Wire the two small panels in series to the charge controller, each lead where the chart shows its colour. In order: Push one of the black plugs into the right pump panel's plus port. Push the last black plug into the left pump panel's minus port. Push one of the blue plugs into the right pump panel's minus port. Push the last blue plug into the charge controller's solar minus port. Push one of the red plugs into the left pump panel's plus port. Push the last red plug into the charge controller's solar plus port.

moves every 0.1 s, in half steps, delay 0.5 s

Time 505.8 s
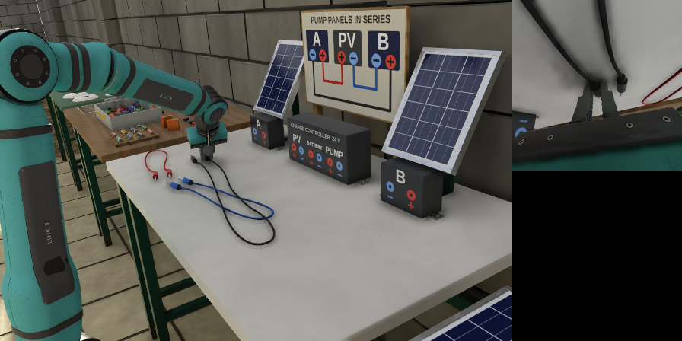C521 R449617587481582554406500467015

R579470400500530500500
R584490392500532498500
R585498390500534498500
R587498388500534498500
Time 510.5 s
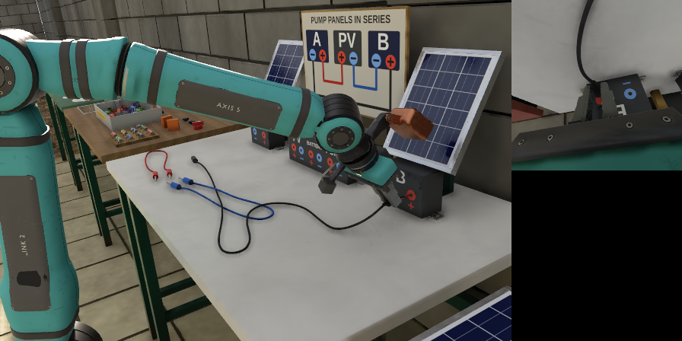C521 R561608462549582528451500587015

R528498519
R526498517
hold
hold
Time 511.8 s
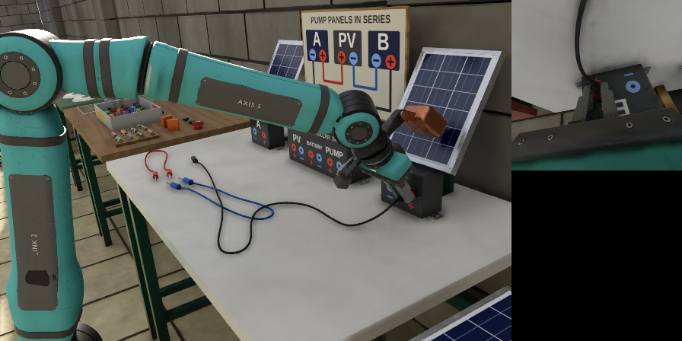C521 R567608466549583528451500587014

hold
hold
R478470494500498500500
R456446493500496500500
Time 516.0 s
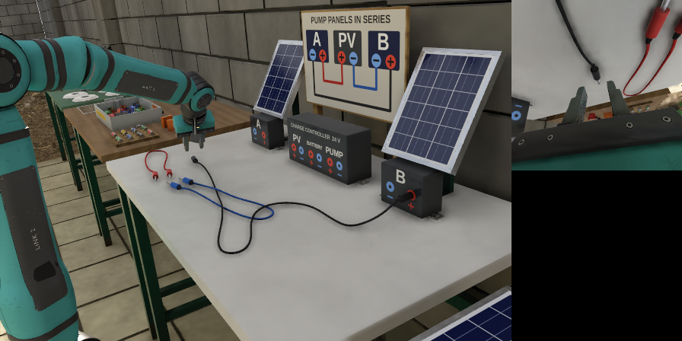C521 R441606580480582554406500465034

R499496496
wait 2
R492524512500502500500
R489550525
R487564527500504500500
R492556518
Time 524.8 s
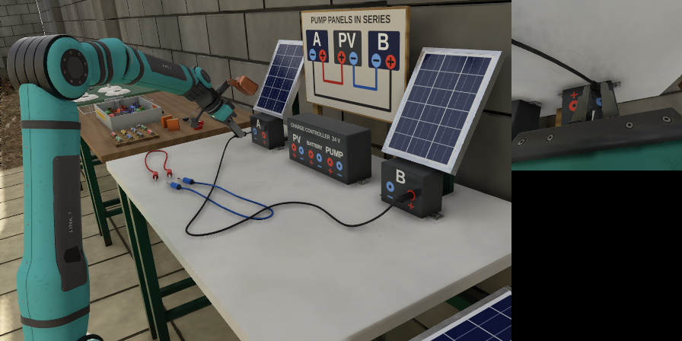C521 R477608610550582528451500587014

R530498516502498498500
R525498513
hold
hold
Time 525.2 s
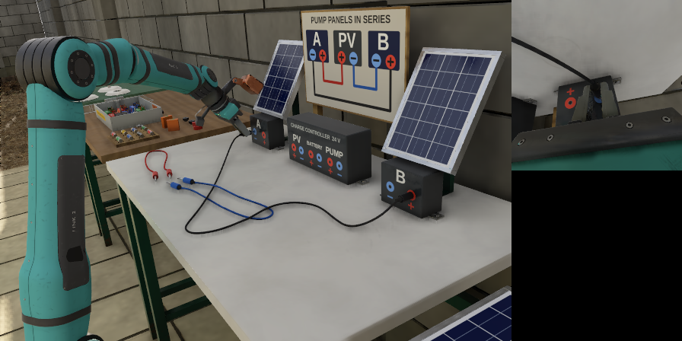C521 R481608612550582528451500587014

R504496501
R498496498504500497500
R497496496
R497496496502500498500
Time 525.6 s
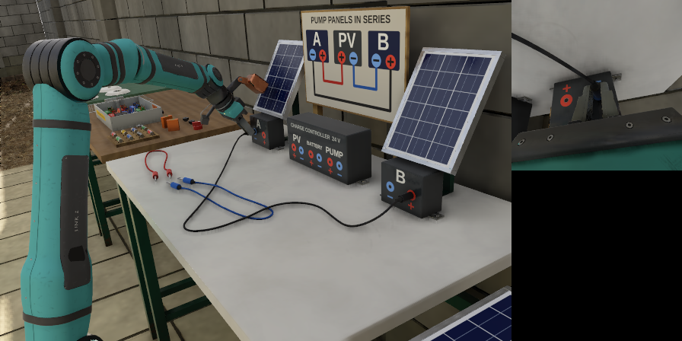C521 R484608614549583528451500587014

hold
hold
R499496496500500500514
hold
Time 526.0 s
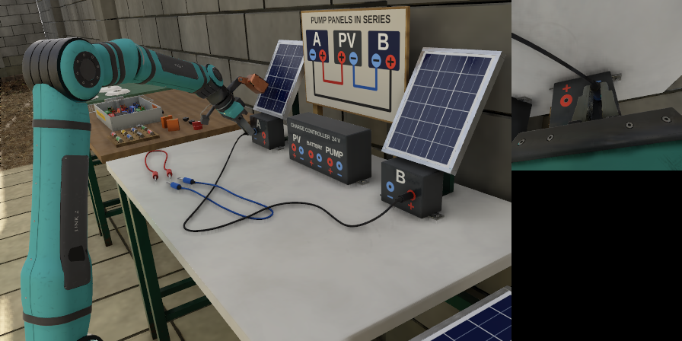C521 R484608614549582528451500587014

hold
R500496498
hold
hold
R483470487
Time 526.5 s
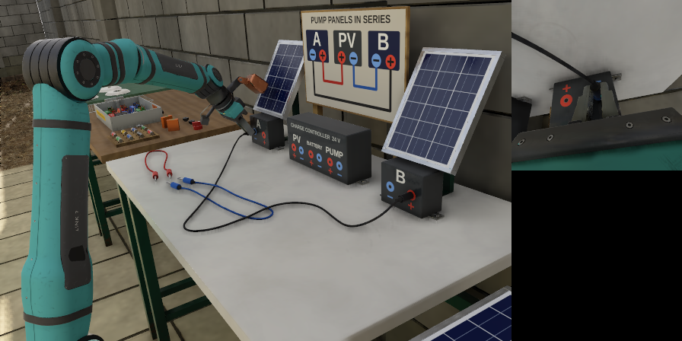C521 R484608614549582528451500587016

R464444473502496500500
R452434455502482500500
R451450443500468500500
R461476439500458500500
R466492438500454500500
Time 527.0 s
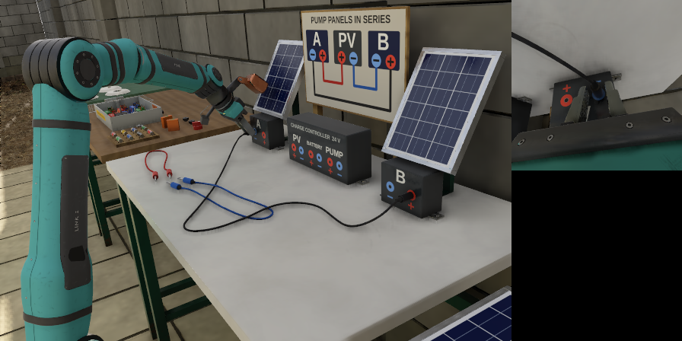C521 R484608614549582528451500587028

R471500439500452500500
R473504438500452500500
R473504438500452500500
R472504436502452500500
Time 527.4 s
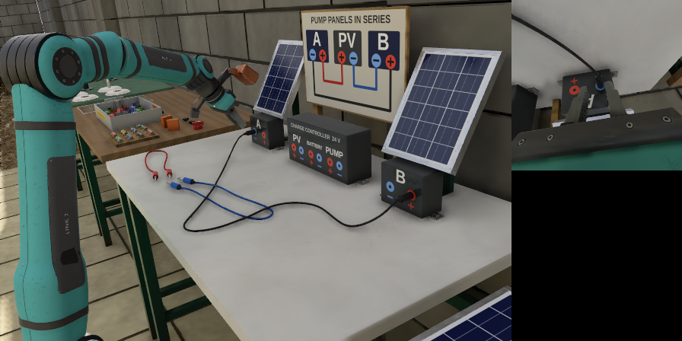C521 R476599606546582534441500581028

R470504437502452500500
R470504437500452500503
R470504437500452500500
R470504437500450500500
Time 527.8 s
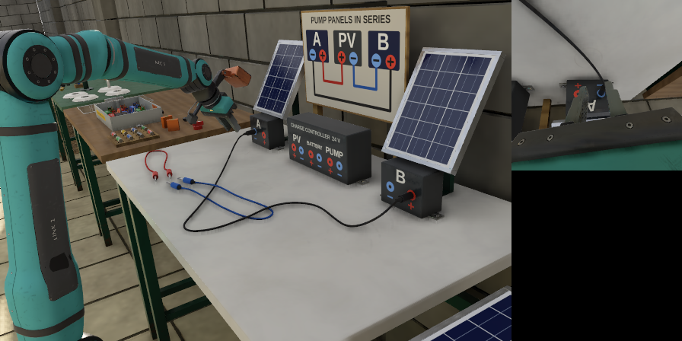C521 R471600595533582547418500558028

R470504435500450502500
R470504437500450502500
R470504435500452500500
R470504435500452500500
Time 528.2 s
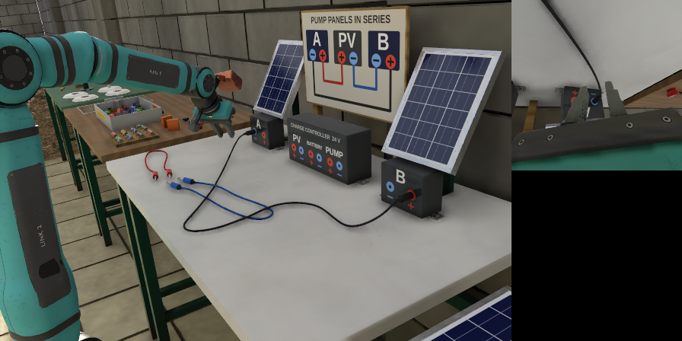C521 R466601584519582554405501532031

R470504433498450500500
R471504432498450500500
R471506432500450500500
R470506433500452500500
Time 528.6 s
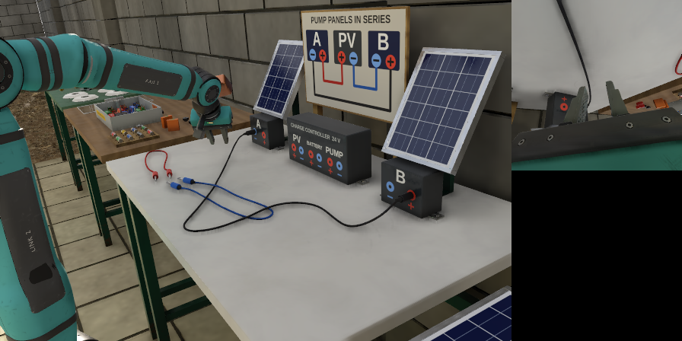C521 R461602575504582558400500507031

R471504432500452500500
R471504430498452500503
R471506430498452500500
R471506430498452500500
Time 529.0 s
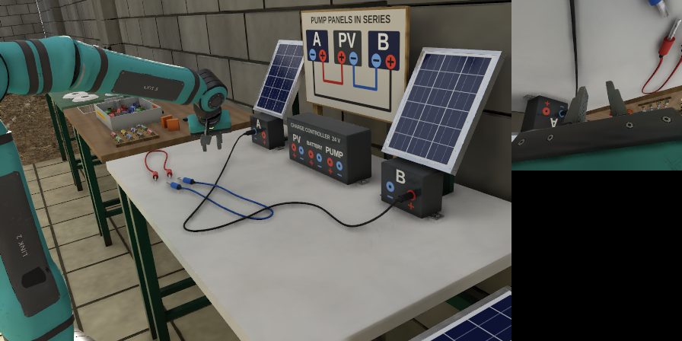C521 R456603563487582556403500477031

R473506432498452500500
R474504434498454500500
R478504445498462500500
R483502457498470500500
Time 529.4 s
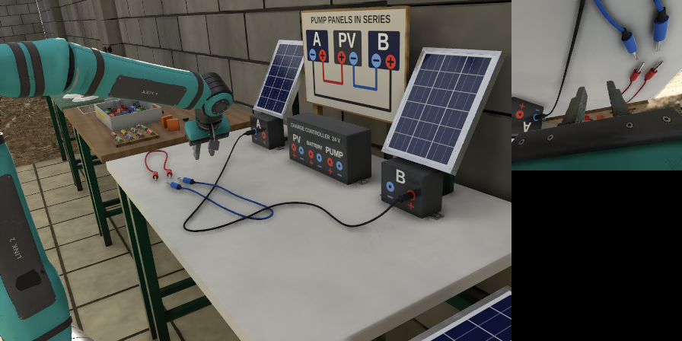C521 R451604550470582550415501447034

R490502473498482500500
hold
hold
hold
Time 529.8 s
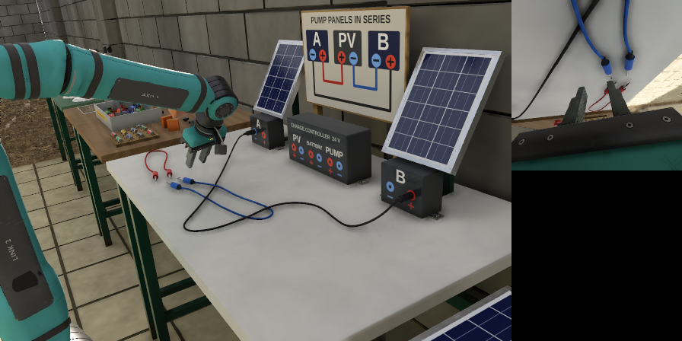C521 R446605539458582540432501427034

R485526507
R475550518500502500500
R473564518
R482554514500502500500
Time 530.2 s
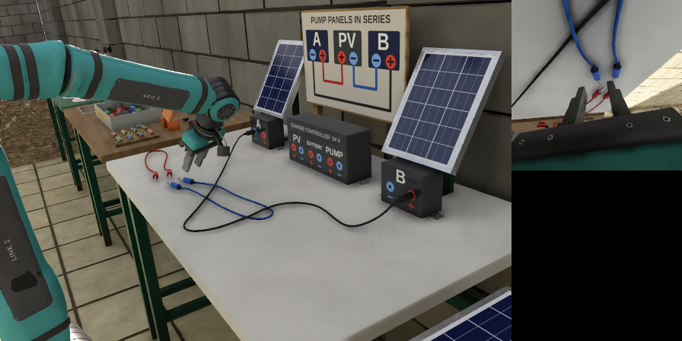C521 R445606536455582536438501421034

R491534504
R496516501
hold
R500498498500500500466
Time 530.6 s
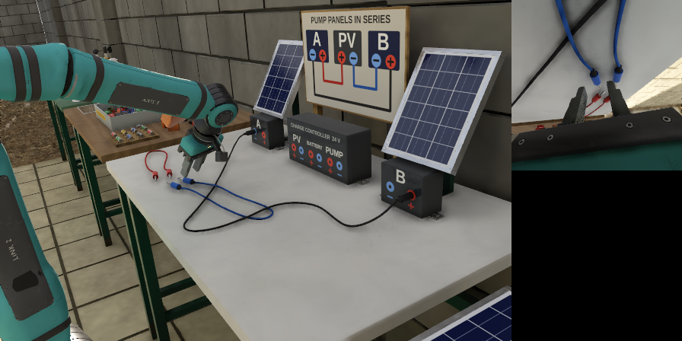C521 R442612539455582536438500422034

hold
hold
hold
hold
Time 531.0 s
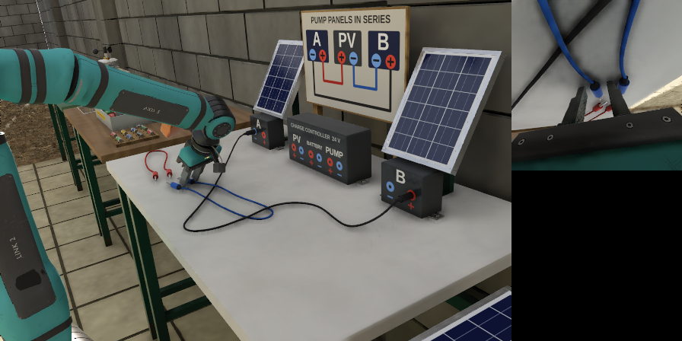C521 R441617539455582536437500422034

hold
R503464495
R512430489500504500500
R534408477500514500500
R555416462500526500500
R574444452500538500500
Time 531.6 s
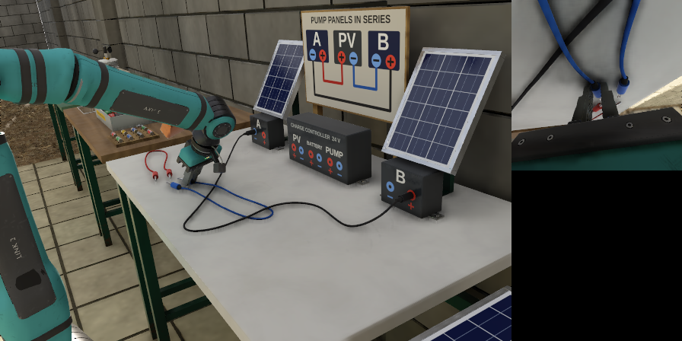C521 R441617539455582536437500422015

R581472446500544500500
R583492446500546498500
R584500443500548498500
R584500443500548498500
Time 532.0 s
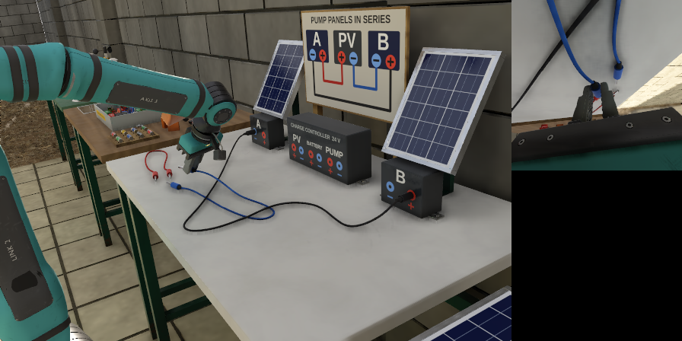C521 R445607537457582538434500425015

R584502443500548498500
R584502443500548498500
R584502443500548498500
R584500443500548498500
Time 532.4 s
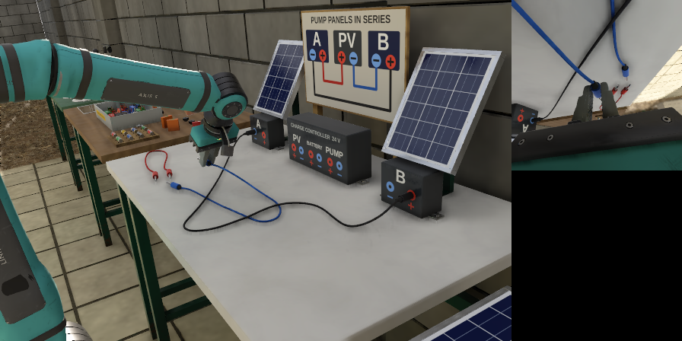C521 R461601527469582549415499447015

R586500441500548498500
R586500441500548498500
R586500441500548498500
R586502441498548498500
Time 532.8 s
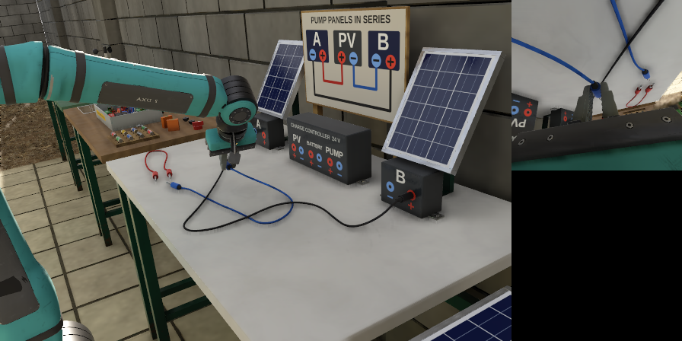C521 R474602519482582555405499470015

R585502439498548498500
R585502439498548498500
R585500439500548498500
R585500439500550498500
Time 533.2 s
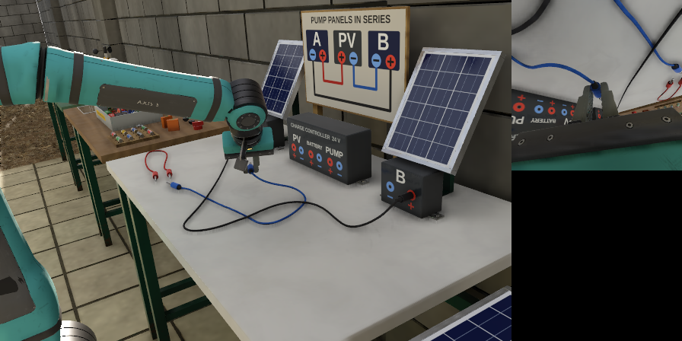C521 R489602509498581558400500498015

R585500439500550498500
R583500438500548500500
R583500438500548500500
R583502438498548498500
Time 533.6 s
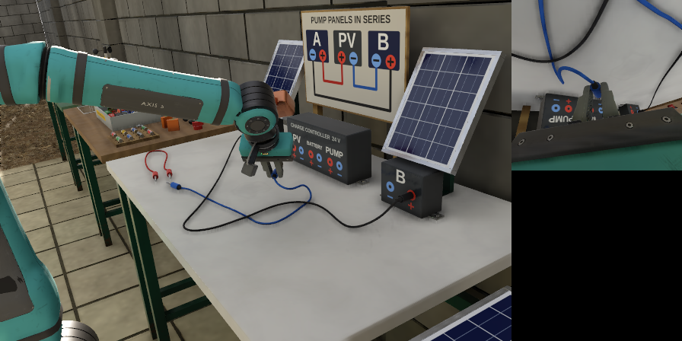C521 R503602499514582556403499526015

R585500437498548498500
R585500437498548498500
R583500440500548498500
R587510449500544498500
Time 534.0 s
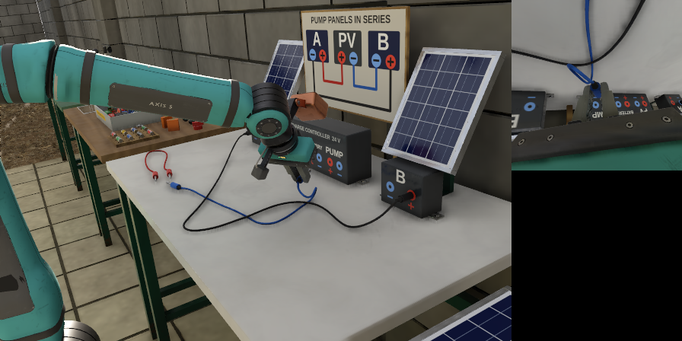C521 R520602487531582548417499555015

R587518465500538498500
R581528489498524498500
R567530506498514498500
R539522512
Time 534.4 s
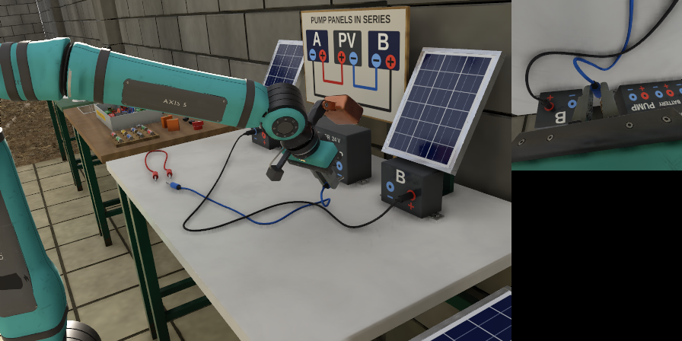C521 R535602476543582537436499577015

R516510509
hold
hold
R498498500
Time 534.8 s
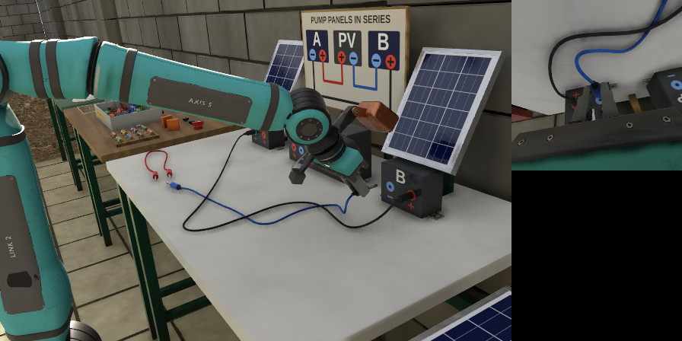C521 R548606472549582529450499586015

hold
hold
R496498501
hold
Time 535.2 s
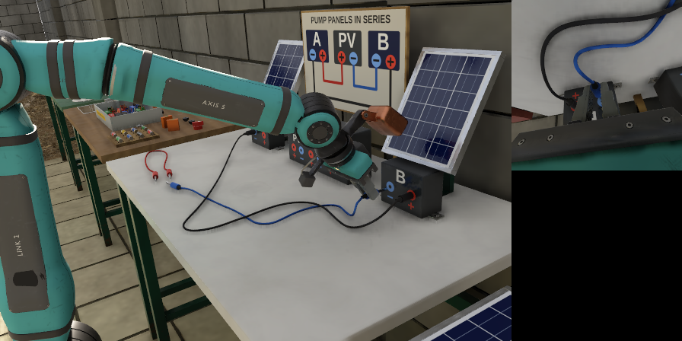C521 R551608474550582528451500587015

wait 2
R503496505502500500500
R510496510
R517496513
R519498512500500498500
R521498514
R524498515502500498500
R528498517
R528498517
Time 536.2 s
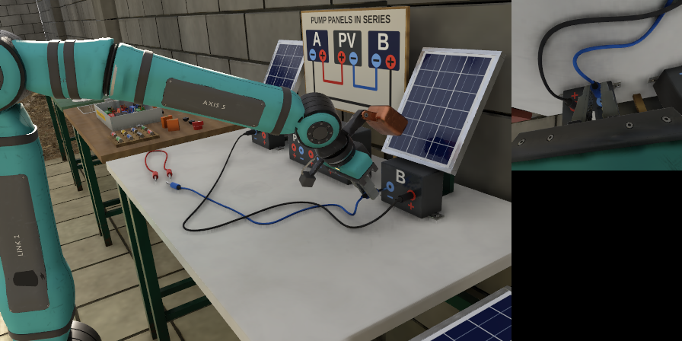C521 R552608474550582529451500587015

R530498518
R528498517
R523498513501500496500
hold
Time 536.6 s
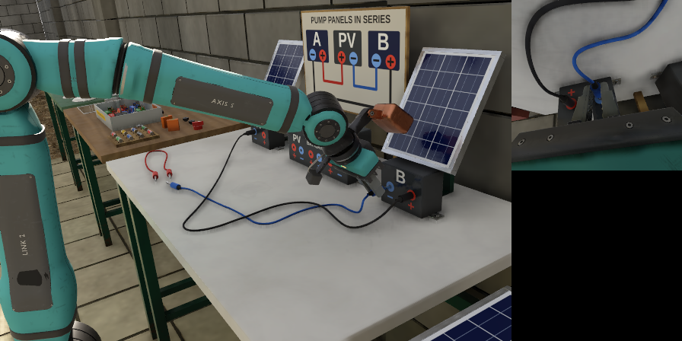C521 R556608477551581528451500587015

hold
hold
R505498503
R498496500501500496500
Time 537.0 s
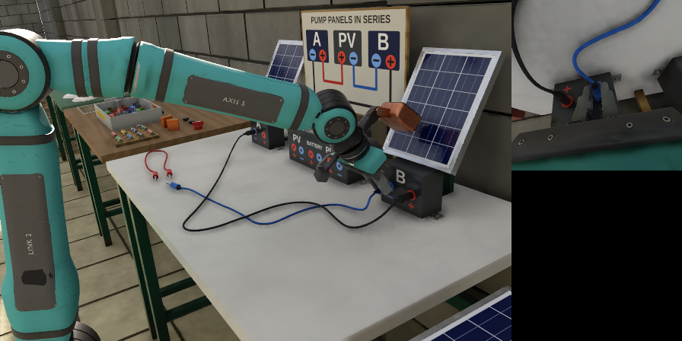C521 R560608479549582528451499587015

R496496499
hold
hold
R496496501502500500514
hold
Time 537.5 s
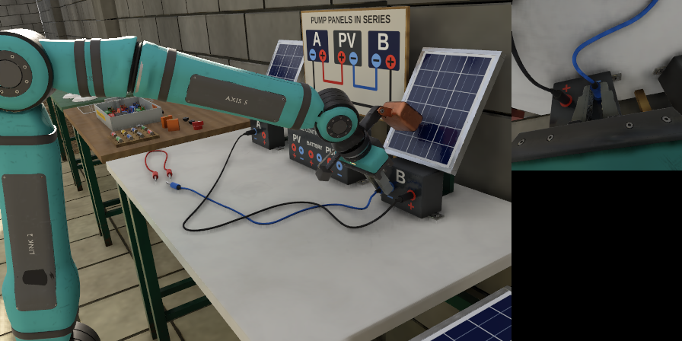C521 R560608479550582528451500587015

hold
hold
hold
hold
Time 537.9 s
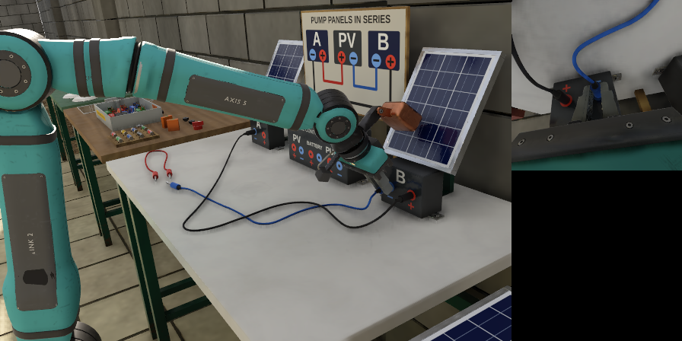C521 R560608479550582528451500587015

R480470492500498498500
R456446487500496498500
R423436496500484498500
R401452517500472500500
R391478537500460502500
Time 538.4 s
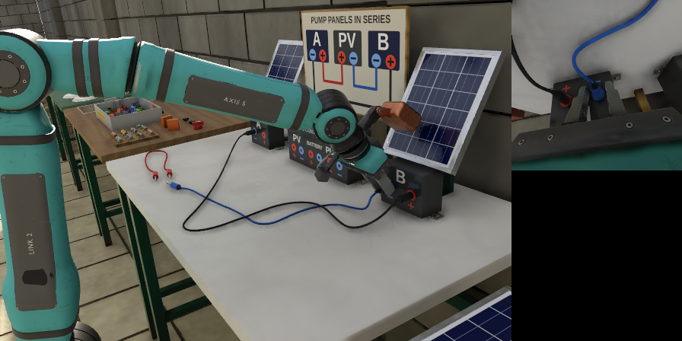C521 R560608479550582529451499587029

R389494548500454502500
R391502554500450500500
R391506556500450500500
R389506554500450500500
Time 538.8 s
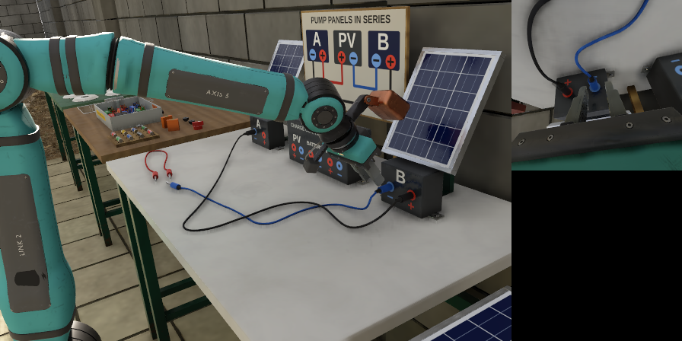C521 R550600478549581532444500583029

R389506554500450502503
R387506554500450502500
R389506554500450502500
R388506552500450502500
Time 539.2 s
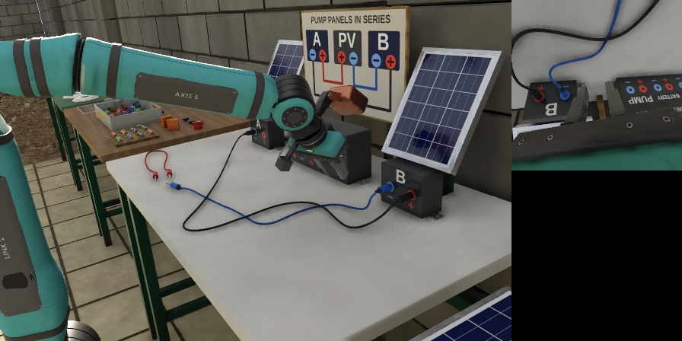C521 R531599487538581544423501564029

R388506552500450502500
R388506550500450502500
R388506550500450502500
R388506550500450502500
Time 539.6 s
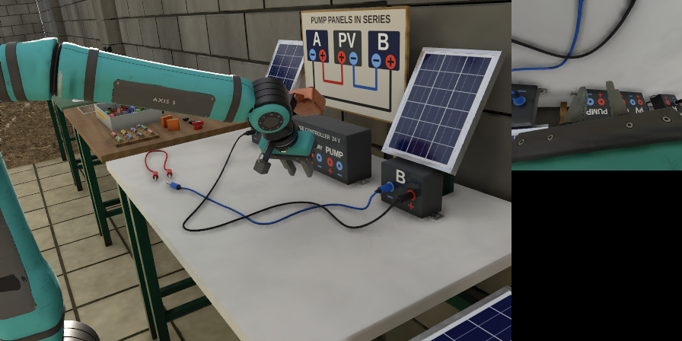C521 R512601496523582553408501539032

R388506550500450502500
R388506548500450502500
R388506548500450502500
R387506546500450502500
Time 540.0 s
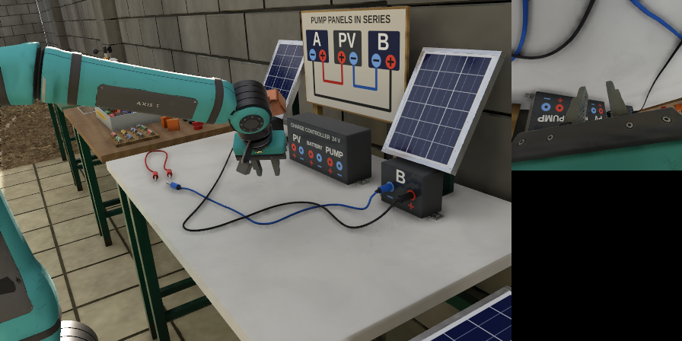C521 R495602504509582557401501515032

R389506548500450502503
R389506546500452502500
R389506546500452502500
R391506543500452502500
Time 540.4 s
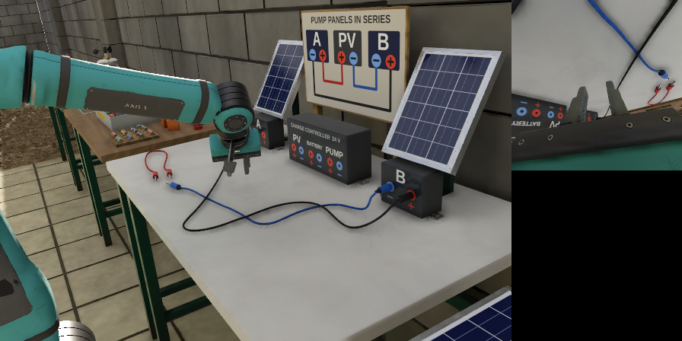C521 R474603513490582556402501482032

R396506542500454502500
R414506537500460502500
R432504527500468502500
R459502517
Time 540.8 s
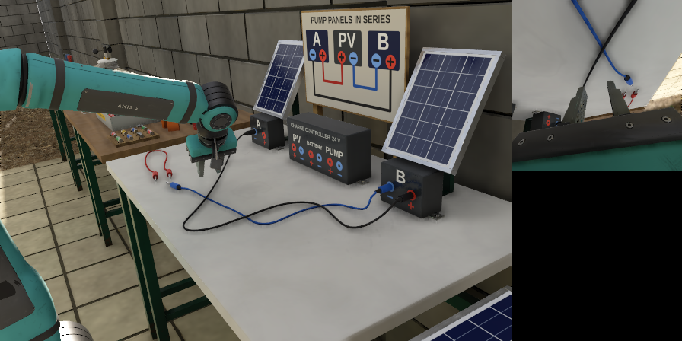C521 R455604521474582551411500454035

hold
R494498501500498500500
hold
hold
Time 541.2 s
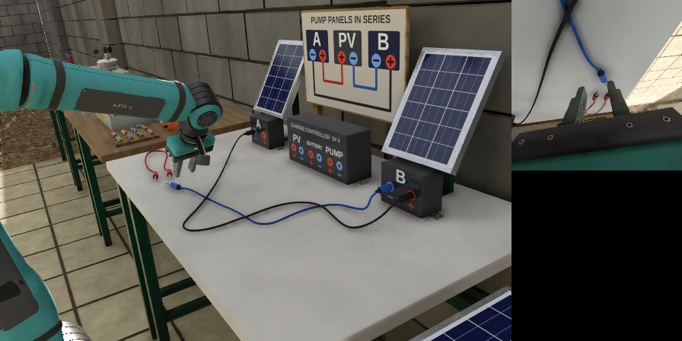C521 R439606528462582543425500434035

R489526508
R481552518
R480566521500498500500
R485556515
R493532506
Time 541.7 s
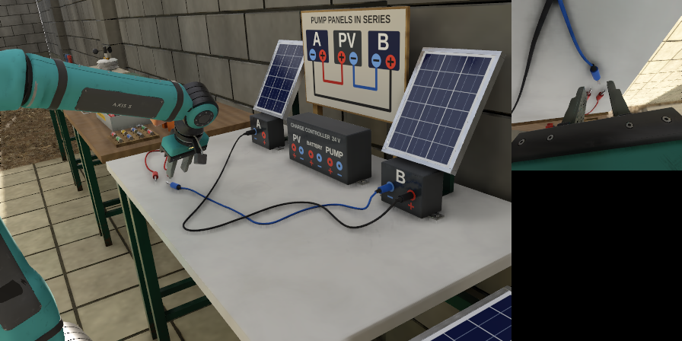C521 R437606529461582542427500431035

R496514501
hold
R498498498500500500465
hold
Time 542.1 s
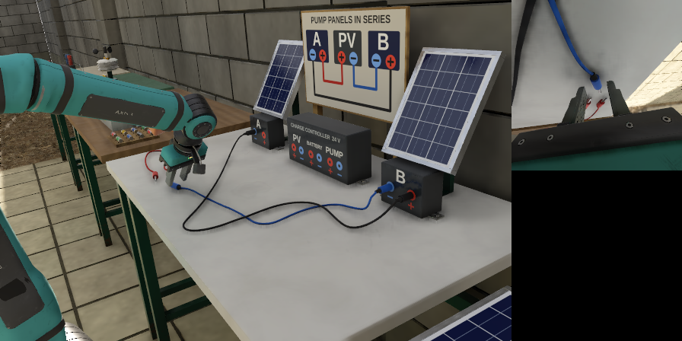C521 R434615532460582541428500431035

hold
hold
hold
hold
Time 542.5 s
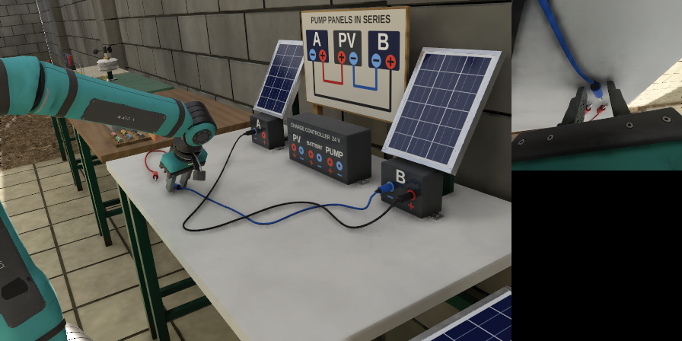C521 R434617532460582541428500431026

R506464501
R515430503500504500500
R530408508500516500500
R543416511500528500500
R554444513502538500500
R558472514502544500500
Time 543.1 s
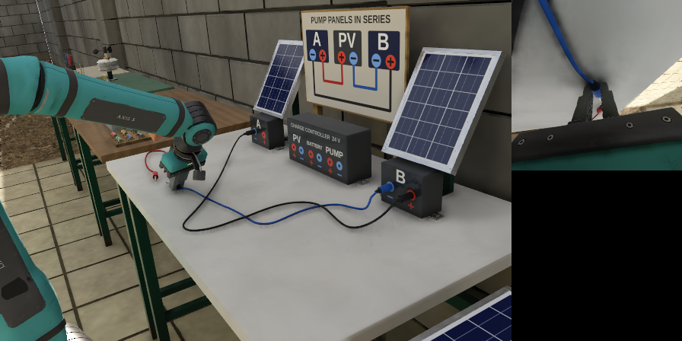C521 R434616532460582541428500431015

R558492514502548500500
R558498514500548498500
R560500512500548498500
R560500512500548498500
